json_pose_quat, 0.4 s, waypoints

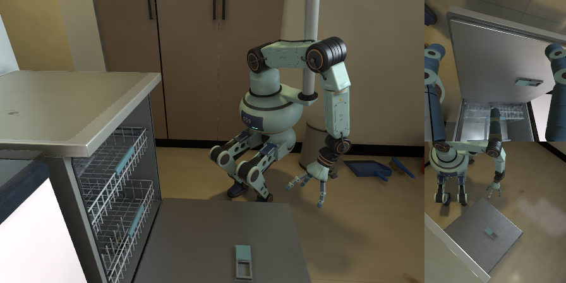R 130 394 373, 36 -21 -91, 83 51 22, 142, tips 0 -82 147, 71 41 147, -71 41 146. Camera 1003 794 1086, -58 -66 -47, -75 66 0
{"arm": {"position": [0.130, 0.394, 0.373], "rotation": [0.215, 0.495, 0.842, 0.002], "gripper": 0.142, "thumb": [0.000, -0.082, 0.147], "index": [0.071, 0.041, 0.147], "middle": [-0.071, 0.041, 0.146]}}

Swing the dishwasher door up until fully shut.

{"arm": {"position": [0.005, 0.389, 0.265], "rotation": [0.123, 0.470, 0.874, 0.007], "middle": [-0.071, 0.040, 0.147]}}
